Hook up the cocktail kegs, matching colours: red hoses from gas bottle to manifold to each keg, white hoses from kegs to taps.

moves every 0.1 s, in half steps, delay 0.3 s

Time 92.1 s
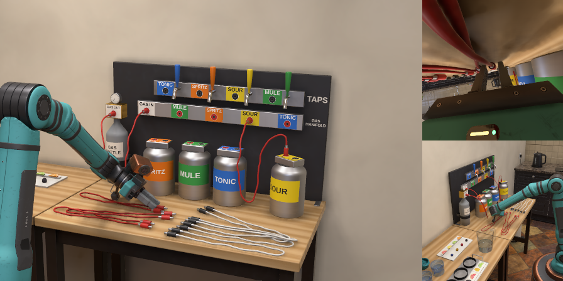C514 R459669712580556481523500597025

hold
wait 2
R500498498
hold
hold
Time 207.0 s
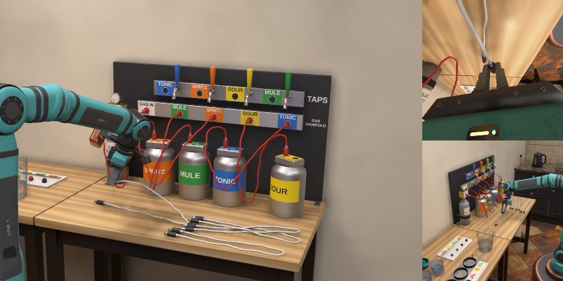C514 R423646704468593518487515402014

R620454466507486461500
R622456468507486461500
R623456471508486459500
R623454473506484458500
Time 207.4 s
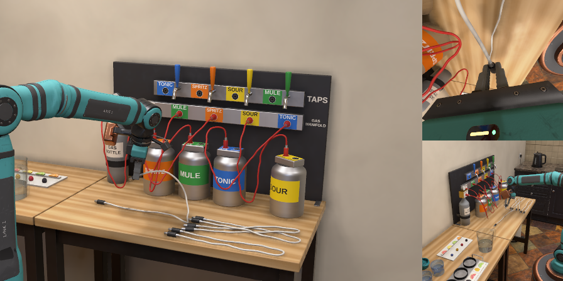C514 R445638698488597522500522402014

R622454477506484458500
R620452482506484458500
R616454490506484456500
R609452499506484456500
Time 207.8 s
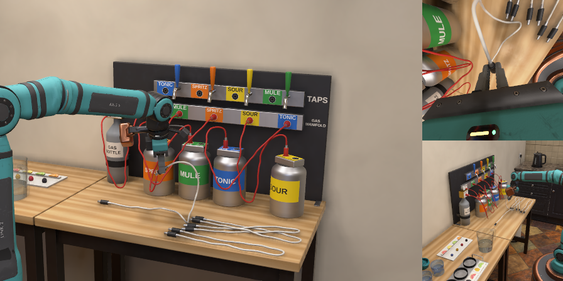C514 R467630693509596526515524404014

R604452510506484456500
R595454525506482458500
R587454540506482458500
R574458561506480460500
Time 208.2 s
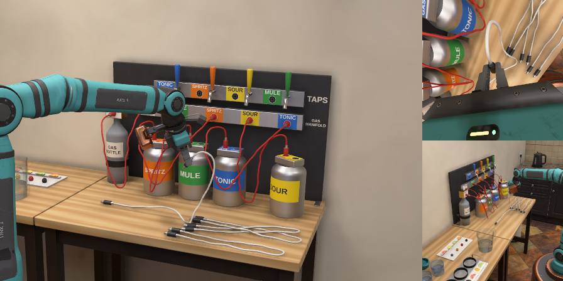C514 R488622691529590531531522407014

R564460578507480461500
R557462597507478461500
R554468608507478461500
R550474616507480465500
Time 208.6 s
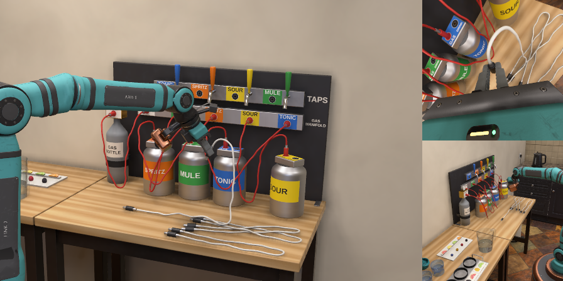C514 R505614697547580538546515412014

R548484616506480469500
R550498606506484475500
R550508592506488483500
R545518569503494490500
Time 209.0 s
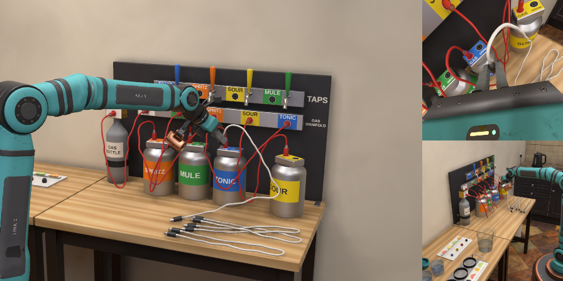C514 R515608715558566547559506419014

R536520547
R523514523
R509506509
hold
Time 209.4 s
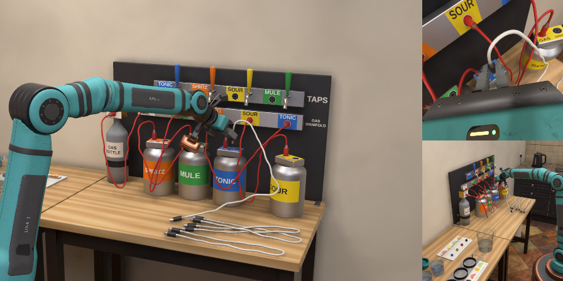C514 R524610732562558553565500424014

hold
hold
hold
hold
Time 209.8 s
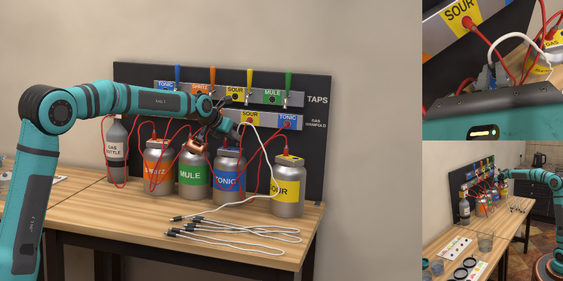C514 R528612735562558554566500424014

hold
hold
R499500496
R499504496498500500500
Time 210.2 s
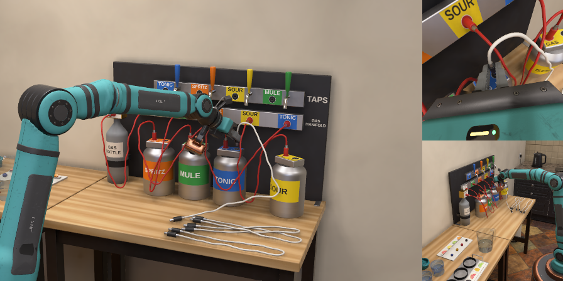C514 R528612735562558554566500424014

R499508496
R498508498
R498510498
R498510498
